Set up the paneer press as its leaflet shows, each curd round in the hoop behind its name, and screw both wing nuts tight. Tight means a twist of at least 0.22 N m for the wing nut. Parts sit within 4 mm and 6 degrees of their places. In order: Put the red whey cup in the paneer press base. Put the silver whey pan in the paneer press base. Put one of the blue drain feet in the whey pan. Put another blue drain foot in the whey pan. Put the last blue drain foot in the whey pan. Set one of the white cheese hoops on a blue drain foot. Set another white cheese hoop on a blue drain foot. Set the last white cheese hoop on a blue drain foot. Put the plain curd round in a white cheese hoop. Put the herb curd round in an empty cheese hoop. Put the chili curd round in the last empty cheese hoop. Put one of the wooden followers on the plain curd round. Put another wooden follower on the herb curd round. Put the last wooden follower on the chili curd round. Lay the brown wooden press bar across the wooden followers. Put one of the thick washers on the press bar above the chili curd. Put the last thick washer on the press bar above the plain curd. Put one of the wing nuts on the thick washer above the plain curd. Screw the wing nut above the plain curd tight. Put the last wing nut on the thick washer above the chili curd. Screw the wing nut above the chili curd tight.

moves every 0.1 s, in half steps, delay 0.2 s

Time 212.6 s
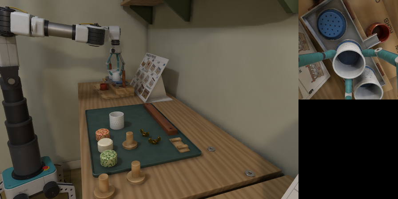C518 R444570617499600501417499556059t500466699i531519699m468519699e431501526

Rt500498500i501501500m499501500
Rt500498500i502501500m498501500
Rt500495500i504502500m496502500
Rt500495500
Ri502500500m498501500
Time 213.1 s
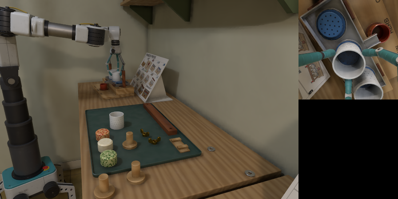C518 R444571617499600501417499556064t500463699i533521699m466520699e431502526

hold
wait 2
R497482500
R497462498e504476498
R495434479
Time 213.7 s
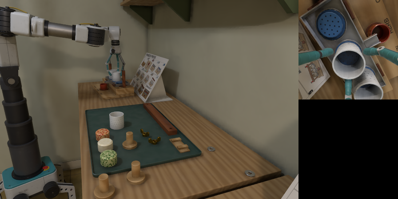C518 R444571617499600501417499556072t500458699i536521699m463522699e431502525

R494418457500502500500t500499500i501500500
R491426423
R490448393497504500500
R488476371497504500500
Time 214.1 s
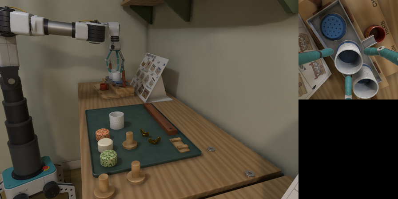C518 R444562615500600501417499556072t500458699i537521699m463522699e433497522

R490496365497504500500
R494508363499504502500
R497514363499504502500e494504363
R501516364499506502500e487496363
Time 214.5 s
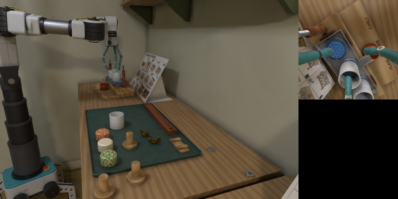C518 R443556595500600501418500558073t500457699i537521699m463522699e436495503

R505514364e478496365
R510514365498504499500e470498369
R513514364498504499500e462498370
R514514366e455494373
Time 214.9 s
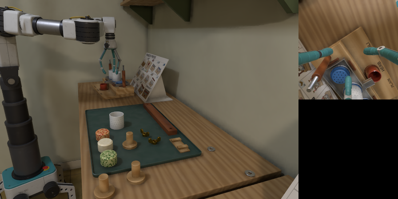C518 R444559572500600501420499560073t500457699i537521699m463522699e434495480

R517512365499504502500e449488375
R520514365499506502500
R523514367
R523514367498506499500
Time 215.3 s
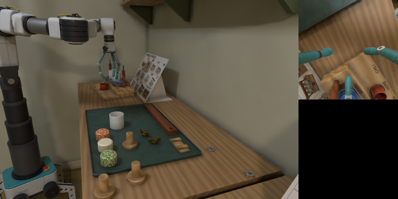C518 R447562549500600501421500562073t500457699i537521699m463522699e427495459

R526512366
R526512366498504499500
R528512368500504500500
R528514368500504500500
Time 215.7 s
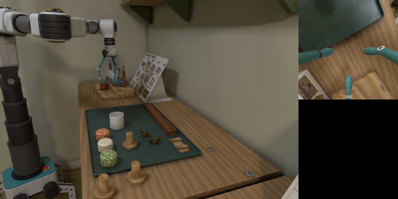C518 R451565526500600500423500564073t500457699i537521699m463522699e417492440

R528514368498504499500
R529514366498506499500
R528514368
R528518368500506500500
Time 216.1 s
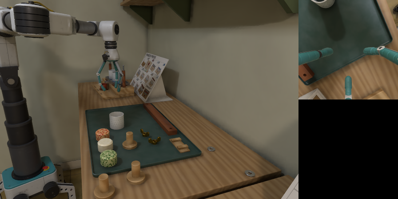C518 R457568503500600501425500566073t500457699i537521699m463522699e405488427

R526522369e449484464
R526530374498504499500e455488470
R523536384498504499500e465492477
R517540414e478494487
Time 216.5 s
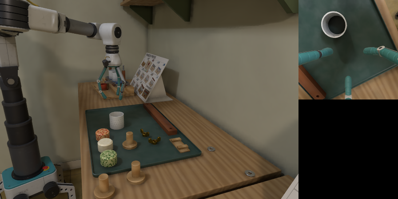C518 R462571481500600500427499568073t500457699i537521699m463522699e395483419

R508536447e493500495
R503526478
hold
hold
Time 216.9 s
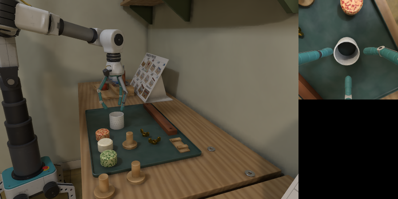C518 R466578465500600500428500569073t500457699i537521699m463522699e390482416

hold
hold
hold
hold
hold
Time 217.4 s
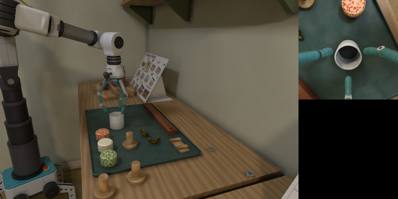C518 R466580464500600500428500569073t500457699i537521699m463522699e390483416

hold
R497502500
R499512502
R499524502
R497534500
R497534500
R496528499
